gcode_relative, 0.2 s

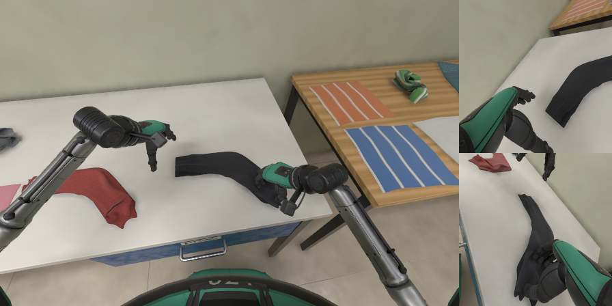R 372 -122 818, 0 0 -100, 73 68 0, 52, tips 15 13 124, 21 80 125, 4 80 125, -13 80 121, -28 82 109. L 450 195 919, 0 0 -100, -97 25 0, 96, tips 15 12 123, 21 -106 124, 4 -106 125, -12 -107 122, -28 -105 102. Base. Head 0 49. Camera 104 0 1359, 61 0 -79, 0 -100 0

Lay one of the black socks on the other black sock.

T1 G91 G1 X1.4 Y1.4 Z0.0 A0.0 B0.0 C0.0 S42.9
T1 M100 (thumb) 0.1 2.1 0.0
T1 M100 (index) 0.0 -1.9 0.3
T1 M100 (middle) 0.0 -1.9 0.0
T1 M100 (ring) 0.0 -2.7 0.0
T1 M100 (little) 0.0 -1.7 0.1
